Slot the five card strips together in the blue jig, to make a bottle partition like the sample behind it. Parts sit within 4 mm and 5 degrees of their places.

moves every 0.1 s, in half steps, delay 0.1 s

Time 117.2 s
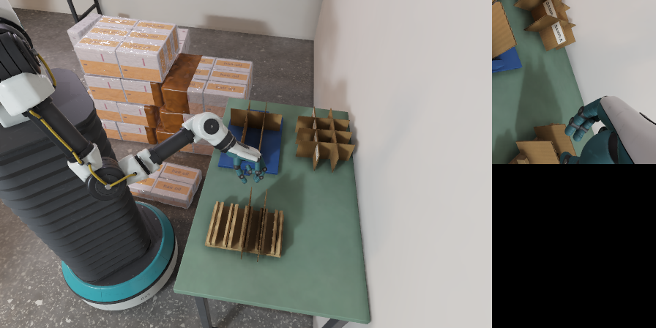C549 R515696399513589456598495519021t515528624i524565626m507565625r490540566l479539560e415671380

R493510396496540502500
R493514407496536500500
R494514428497528499500
R495510454498520501500
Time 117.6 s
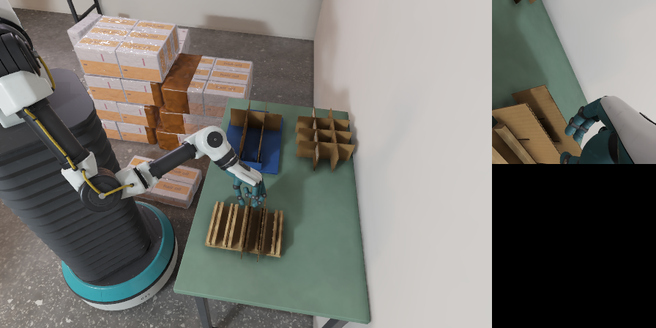C549 R513699379501588453600496495021t515528624i524565626m507565625r490540566l479539560e417667368

R497504477
R499500492498504501500
hold
hold
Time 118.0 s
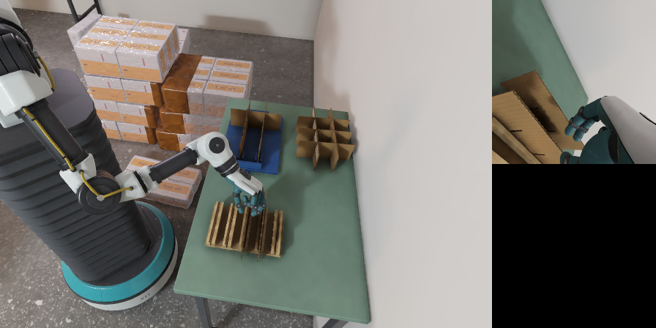C549 R513700375498588453599496488021t515528624i524565626m507565625r490540566l479539560e417665365

hold
hold
R499508503
R497522503
R497536503
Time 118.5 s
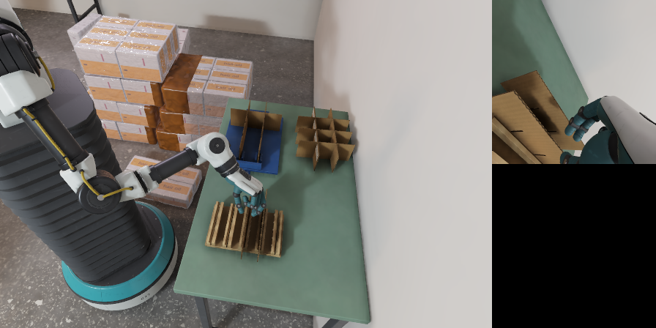C549 R513700375498588453599496488021t515528624i524565626m507565625r490540566l479539560e417665366

R497542503
R497538503
R499528503501500497500
R499514503
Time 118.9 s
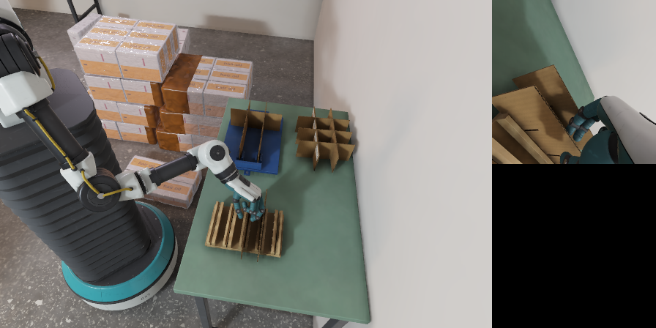C549 R513709375498588452599496488021t515528624i524565626m507565625r490540566l479539560e415667369

hold
R499498503500500500500
Rt500504500i500495500m500495500
hold
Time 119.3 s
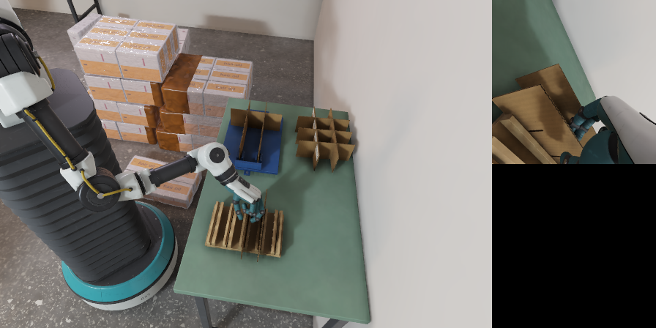C549 R513711375498588453599495488021t515529624i524565626m507565625r490540566l479539560e415668370

Ri500494500m500495500
Rt500503500i500494500m500495500
Rt500503500i500494500m500495500
Ri500494499m500495500
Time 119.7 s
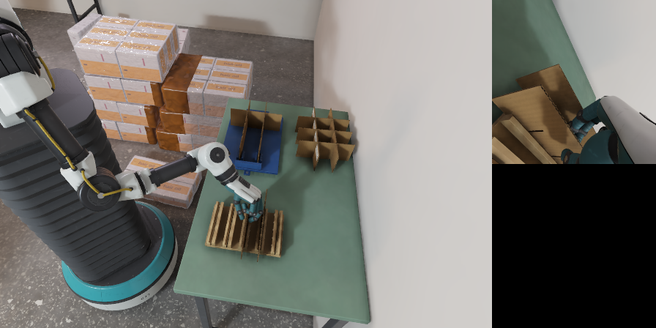C549 R513711375498588453599495488010t515533624i524557626m507558625r490540566l479539560e415668370

Rt500503500i500494499m500495500
Rt500503500i500496500m500495500
Rt500504500
Rt500501500i499499500m500499500
